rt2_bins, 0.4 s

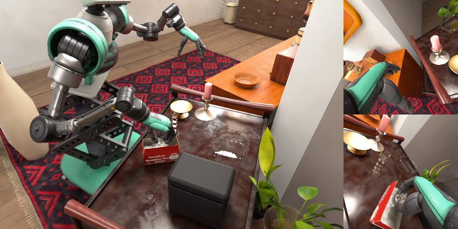R 385 -360 762, 1 -2 -100, 98 21 1, 22, tips 15 30 124, 24 66 125, 6 67 125, -10 42 56, -22 42 51. L 497 138 886, -1 0 -100, -98 18 1, 96, tips 15 12 123, 21 -106 124, 4 -106 125, -13 -107 122, -28 -104 102. Camera 452 -965 1333, -4 80 -60, 100 4 0

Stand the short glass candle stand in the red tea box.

0 128 128 125 128 128 128 236 128 128 128 128 128 128 128 128 128 128 128 128 128 128 128 128 128 128 128 128 128 0 128 128 128 128 128 128 128 128 128 128 128 128 128 128 128
